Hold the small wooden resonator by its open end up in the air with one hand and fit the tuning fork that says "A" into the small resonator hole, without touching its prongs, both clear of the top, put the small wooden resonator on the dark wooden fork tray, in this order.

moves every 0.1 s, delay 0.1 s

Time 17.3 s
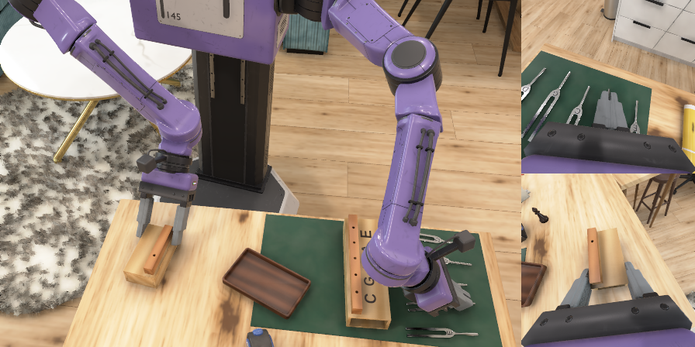C546 R454700396481571432404500526059e395614469 L590704365571571504506500400003e558631442

R495472500 L496472503
R495469500 L496468503
R495469500 L496469503
R496474500 L497474502
R496481500 L497481502
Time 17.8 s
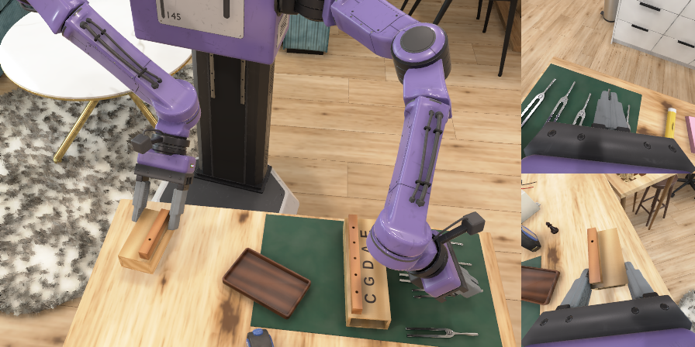C546 R453687396481570432404500527059e391607472 L590692365570571504505500400003e561625444

R497490499 L497489502
hold
L496499502
hold
hold
hold
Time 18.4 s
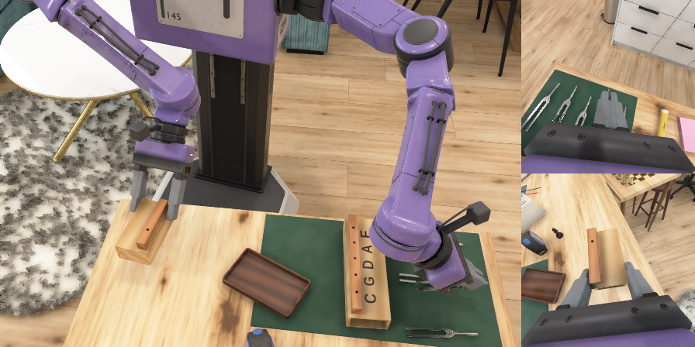C546 R454682396481570432404500527059e390604473 L590687365571571504506500400003e561623445

hold
R495502499
R493502499 L497499502
L497498502
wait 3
R499501500500498500500 L487497504500500505500
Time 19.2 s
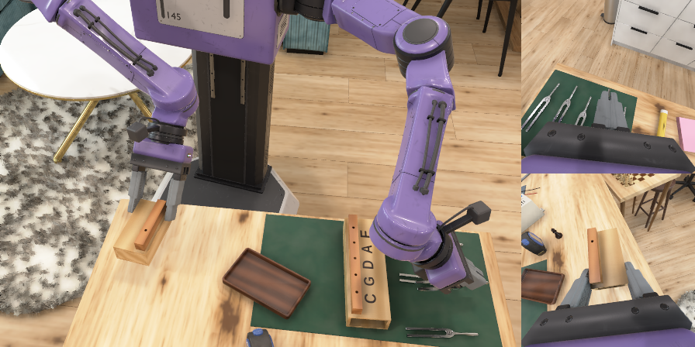C546 R453682396481570432404500527059e390604473 L590687365571571504506500400003e561623445

R503500501500496500500 L475495507499500510500
R506499502500494500500 L463491510498500516500
R508498502499494501500e536503495 L456490512498499519500
R509498501499493501500e536503495 L452489511498499522500
R510498501499493500500e535504494 L450489511498499522500
